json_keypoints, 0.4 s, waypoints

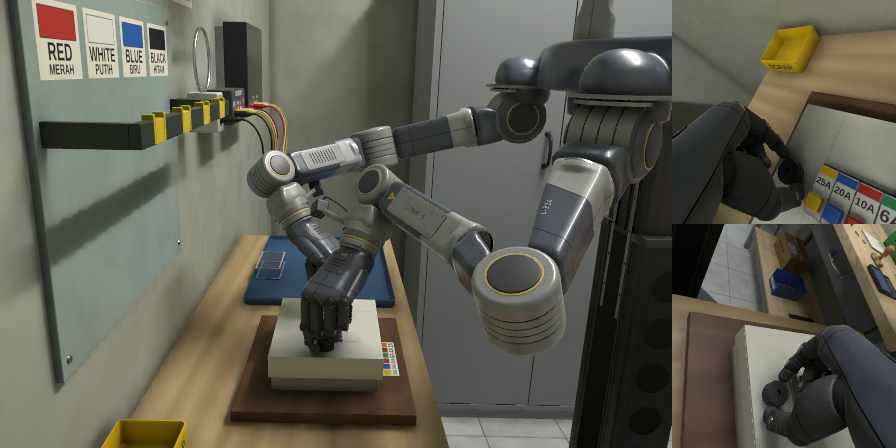R 467 50 96, -1 1 -100, -83 55 1, 16, tips 15 25 124, 15 69 125, 7 43 74, -10 40 66, -21 39 60. L 471 218 97, 1 -1 -100, -62 -78 0, 17, tips 15 -24 125, 15 -69 126, 7 -44 74, -10 -40 66, -21 -39 60. Base. Camera 468 980 483, -1 -96 -26, -100 1 2
{"right": {"points": [467.9, 48.8, 216.5, 482.3, 39.4, 96.3, 451.9, 59.6, 96.6], "thumb": [15.2, 24.7, 124.2], "index": [15.0, 69.3, 125.4], "middle": [6.7, 43.1, 73.9], "ring": [-9.7, 40.2, 66.0], "little": [-21.5, 39.1, 59.6]}, "left": {"points": [470.5, 218.9, 216.8, 459.8, 203.5, 96.9, 482.9, 232.4, 96.8], "thumb": [14.6, -24.4, 124.8], "index": [14.6, -69.1, 125.6], "middle": [6.7, -43.7, 73.8], "ring": [-9.9, -40.1, 65.7], "little": [-21.3, -39.2, 59.8]}, "base": [0.0, 0.0, 0.000]}

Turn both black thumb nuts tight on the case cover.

{"right": {"points": [467.0, 48.5, 217.3, 482.0, 39.5, 97.2, 451.8, 58.1, 97.3], "thumb": [15.3, 26.7, 124.2], "index": [15.0, 67.6, 125.3], "middle": [6.6, 43.2, 73.8], "ring": [-9.8, 40.1, 65.3], "little": [-21.5, 39.2, 59.6]}, "left": {"points": [469.5, 218.4, 217.1, 458.7, 204.3, 97.2, 479.8, 232.6, 97.1], "thumb": [14.6, -27.4, 124.8], "index": [14.6, -66.5, 125.6], "middle": [6.6, -44.1, 73.6], "ring": [-9.9, -40.0, 64.9], "little": [-21.0, -38.9, 59.6]}}
